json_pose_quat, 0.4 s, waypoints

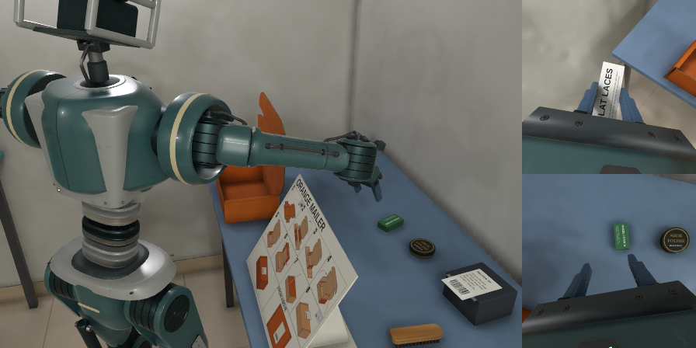R 574 -437 910, 41 -19 -89, -39 -92 2, 66. L 568 330 992, 70 0 -71, -33 -89 -33, 38. Base. Camera -686 -723 1649, 79 40 -47, 44 -90 -2
{"right": {"position": [0.574, -0.437, 0.910], "rotation": [0.055, 0.954, -0.189, 0.225], "gripper": 0.066}, "left": {"position": [0.568, 0.330, 0.992], "rotation": [0.092, -0.899, 0.219, -0.369], "gripper": 0.038}, "base": [0.000, 0.000, 0.000]}

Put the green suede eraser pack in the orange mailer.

{"right": {"position": [0.620, -0.495, 0.851], "rotation": [0.071, 0.920, -0.246, 0.297]}, "left": {"gripper": 0.033}}
